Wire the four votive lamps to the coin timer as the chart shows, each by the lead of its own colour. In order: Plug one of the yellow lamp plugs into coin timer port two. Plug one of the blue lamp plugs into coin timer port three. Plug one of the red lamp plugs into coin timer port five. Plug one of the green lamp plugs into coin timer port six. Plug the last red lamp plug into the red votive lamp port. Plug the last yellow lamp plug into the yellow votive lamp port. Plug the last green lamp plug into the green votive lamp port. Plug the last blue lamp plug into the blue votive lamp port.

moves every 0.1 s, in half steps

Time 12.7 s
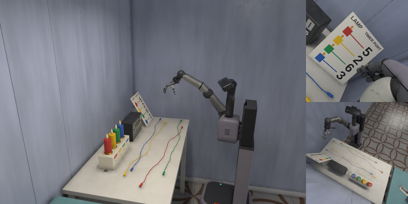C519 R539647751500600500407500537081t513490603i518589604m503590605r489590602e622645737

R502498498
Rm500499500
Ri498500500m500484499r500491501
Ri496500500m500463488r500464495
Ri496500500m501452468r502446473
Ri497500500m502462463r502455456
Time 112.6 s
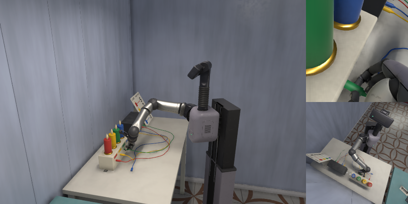C519 R452714612450585485531534589000t512530589i515548591m505538553r492536547e501642656

hold
Rt505519488i505479485
hold
hold
hold
R492498497t505514493i504483490
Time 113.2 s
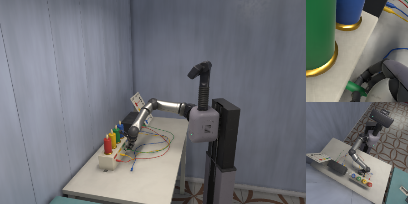C519 R451714613450585485531534589000t511531588i515549591m505538553r492536547e500642656

R501496497t502505498i501493497
R504496498t500499500i500500501
Rt500498500i500501500
Rt500497500i500502499
R504492498t500496500i500503499
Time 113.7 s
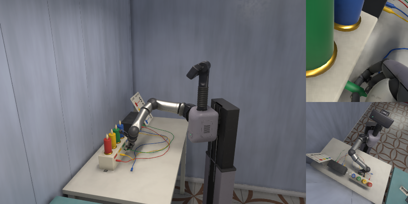C519 R452714613450585484531534589004t511528589i515551592m505538553r492536547e501642657

R514476502t502493502i500506499m500499504r500499504
R527456504502496499500t502495501i499506499m500500505
R532450497504482503500t502496501i499505500m500500505r500500505
R530452484506466504500t502498500m500500505r500499505
R525464469508450507500m500499504
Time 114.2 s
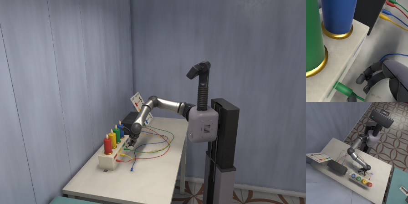C519 R456707612451585482523533591014t513521590i514558591m505537558r492535552e502637660

R521472458511440508500m500499504r500499503
R517482451512434510500t501500501
R516490449512432510500
R515498450512430510500
R515502450512430510500
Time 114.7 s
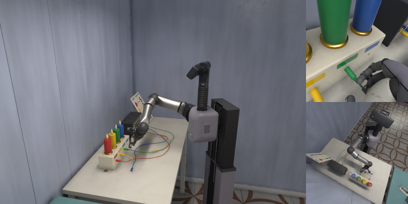C519 R459703603457584468480526594014t514521591i514558591m505536562r492534555e503633660

R514506448513430512500e500500500
R516506447513430512500
R516508447512430510500
R516508447512430510500
R514510448512430510500
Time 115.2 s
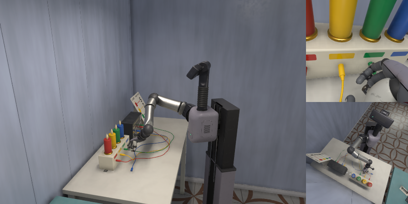C519 R462705593470585457436516575014t514521591i514558591m505536562r492534555e503633660

R514514448512430510500
R514522448512432510500
R514530448512432510500
R514538448512434510500
R513542451512436510500e491520487
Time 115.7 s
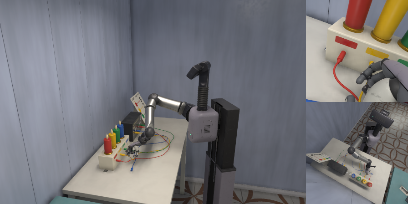C519 R465710582486587453408505538014t514521591i514558591m505536562r492534555e503633658

R512540458509446509500
R509532469508458507500
R506520481505474504500
hold
hold
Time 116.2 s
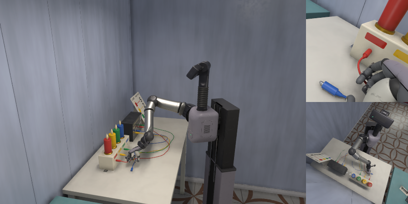C519 R467716576495589455401500511014t514521591i514558591m505536562r492534555e501636656

hold
hold
R499510480
R497520463
R497528454500498500500
R497528459
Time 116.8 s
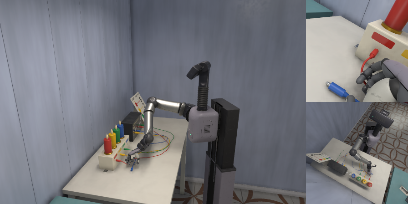C519 R466719572495589455401500511014t514521591i514559591m505536562r492534555e500638651

R499526471
R500524482t500504500i500496500
R500524491t500505500i500495500
R502522495i501495500
R501516497i501495500
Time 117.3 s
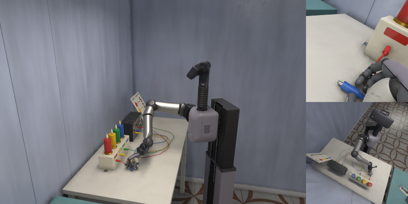C519 R466724569495589455401500510008t514525591i515554592m505536562r492534555e499642647

Ri501495500
Rt500501500i500495500
Rt500502500i500495500
Rt500503500i500499500
Rt500503499i501496498
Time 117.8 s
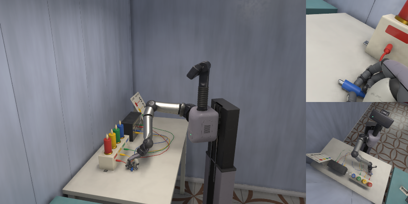C519 R466725569495589455400500510003t515527591i515549592m505536562r492534555e499643647

Rt501512494i503488493m500500498r500500498
Rt502519488i504481486m500500497
R502492499500502500500t502520488i504481487r500500498
R506468499499508498500t501515492i503485491m500500497r500500498
R509444504496516497500t501510495i502489494m500500497r500500498e505470511
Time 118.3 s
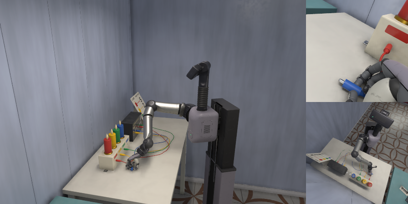C519 R466724569495589455401500511001t515529590i516547591m506536559r492534553e499642647

R513428516495528496500t501506497i501492497r500500498e508466520
R516430535493540495500m500500497r500500498e511466530
R518444561491554491500r500500498e513474543
R519462580488564490500t501507497m500500497r500500498
R521476593489570488500t501508497r500501498
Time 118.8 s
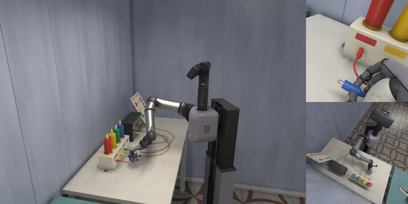C519 R468712577486587453408506539002t515527590i515547592m506536555r492534550e501636653

R521486597489574488500t501510496i502490494m500501498r500501498
R521492597489574488500t501511495i502489493
R521498597488574490500t501513494i502488492r500501499
R521500597488574490500t502514493i503487491m500501499r500501499
R521500597487574488500
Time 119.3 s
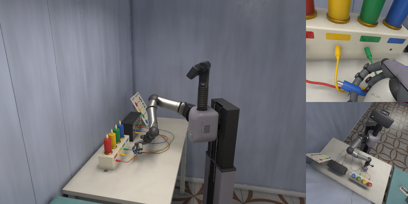C519 R472710596469585457439518577002t514528590i517547591m506537553r492536548e504636663

R520500596489574488500i501487492e521514554
R520498596489574488500t502511495i502490495
R520500596489574488500t501507497i501494497
R516500593489574488500
R508506586490572489500
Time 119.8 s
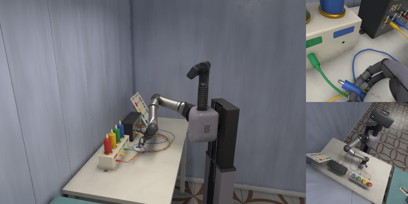C519 R475710616457585469487529595003t514528590i515548592m506538552r492536547e509639674

R494512571490566489500
R478518549491556491500
R470520529492542493500
R475516513
R487508505499512498500t501506497
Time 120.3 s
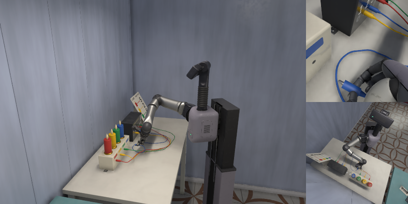C519 R471714627452586480523534591003t514528590i515548592m506538552r492536547e511641677

R496502500500504500500
hold
R502498499
hold
R487498502500502500500
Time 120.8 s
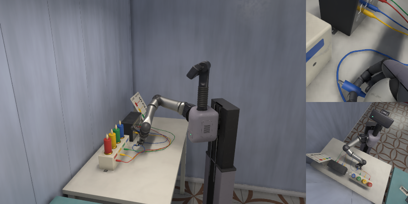C519 R471714628452586481525534591003t515527590i515548592m506538552r492536547e510641677

R470500507501504502500
R454500510501506502500
R447500511501508502500
R455500509
R467498506
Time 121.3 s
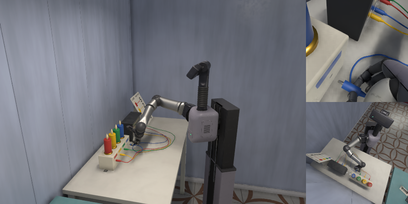C519 R462714630451585483529534589003t515527590i515548592m506538552r492536547e509641675

R478498505500502500500
R484498504
R486498503
R487498502
R489498501
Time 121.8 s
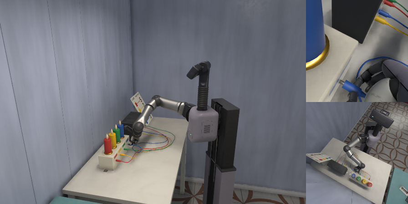C519 R459714631451586483529534589003t514527590i515548592m506538552r492536547e509641674

Rt501507497i501492496
Rt502509497i502491495
Rt502510496i502490494
Rt503512495i503488493
Rt503513494i503487492
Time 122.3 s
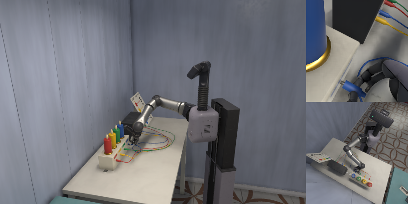C519 R458714631451586483529534589002t514528590i515547592m506538552r492536547e509641674

Rt503518491i504483489
R495498498t504521487i505480485
R493498499500502500500
R490498498500504500500t504522487
R488498499i505480485
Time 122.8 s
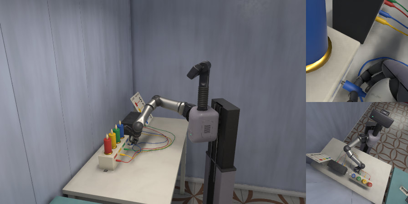C519 R458714631451586484530534589001t514529590i515547591m506538552r492536547e508641674

R486498498500506500500
R484498499
R484498499499504498500
R484498499
R484498499
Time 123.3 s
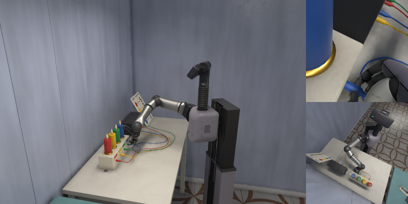C519 R456714631452586485533534588001t513529590i515547592m506538552r492536547e508641673

R481498498
R479500499
R479500498
R477498498501500502500
hold
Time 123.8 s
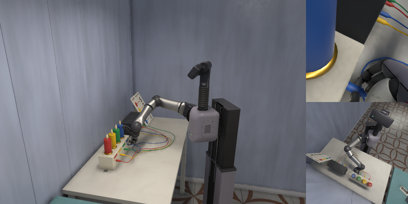C519 R456714631452586485533534588000t511530589i515548592m506538552r492536547e507641672

hold
hold
R492498497t506518489i504480486
R501496497500500500500t503509496i502490495e504504507
R504496498t500499500i500499500
Rt500498500i500501500
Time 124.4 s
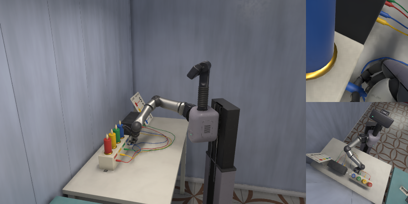C519 R456714631451586485534534588001t511530589i515549592m506538552r492536547e508642673

Rt500497500i500502500
R504492498t500496500i500503499
R514474502t501494501i499506499m500499503r500499503
R530452505500502500500t502496501m500499505r500499504
R550428501500512500500t502490502i498511500r500499504
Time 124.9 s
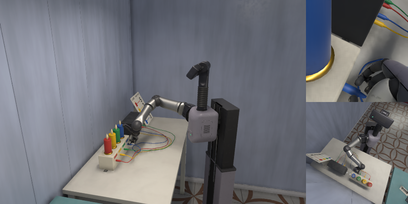C519 R457711631452586485534534588010t511523590i514555592m506537555r492535549e509641674

R565412496500524500500t501488501i498513500m500500505r500499505
R580398486500538500500t501490500m500500505r500499504
R587390480502546499500r500499504e513440495
R581398479502546499500m500500503e513428486
R567416481502538499500t500499500e514424479
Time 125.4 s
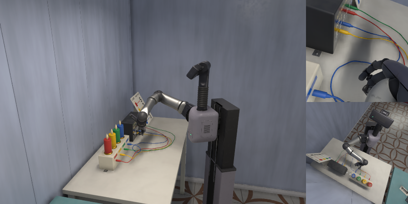C519 R470693630449586495550534579028t513512591i513568592m506537561r492534555e512631676

R545448486502526499500t500499500e512446487
Re506470490
hold
hold
hold
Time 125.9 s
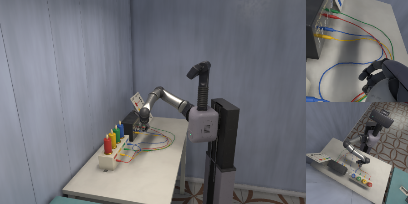C519 R477685629449586503562534571029t513511591i513568592m506537562r492534555e514624674

hold
hold
R502498499
hold
hold
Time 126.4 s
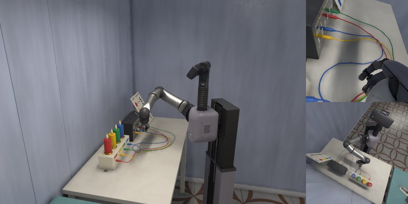C519 R477685629450586503562534571029t513511591i513568592m506537562r492534555e514624674

hold
hold
hold
hold
hold
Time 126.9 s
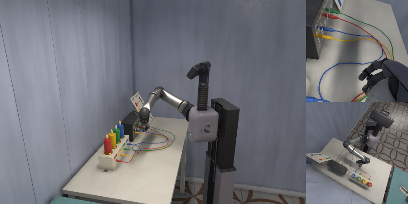C519 R477685629450586503562534571029t513511591i513568592m506537562r492534555e514624674

done
